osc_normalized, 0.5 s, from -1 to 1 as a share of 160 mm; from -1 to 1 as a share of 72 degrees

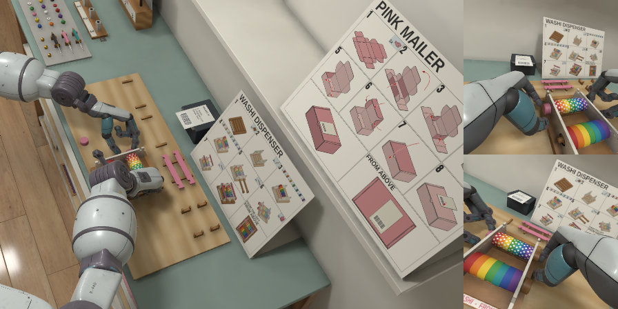R 735 -51 52, -1 18 -98, 100 1 -1, 8, tips 21 38 153, 23 79 155, 8 54 93. L 747 129 51, 2 -65 -76, -100 -3 0, 18, tips 21 -32 153, 23 -85 154, 9 -55 82. Base. Camera 403 -839 1388, 39 48 -79, 88 -45 16

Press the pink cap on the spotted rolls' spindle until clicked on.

[0.000, 0.000, 0.000, 0.000, 0.000, 0.000, 0.87, 0.000, 0.000, 0.000, 0.000, 0.000, 0.000, 0.000, 0.000, 0.000, -0.129, 0.002, 0.007, 0.372, 0.007, -0.008, 0.69, 0.000, 0.000, 0.000, 0.000, 0.000, 0.000, -0.006, 0.001, 0.036, 0.000, 0.000, 0.000]
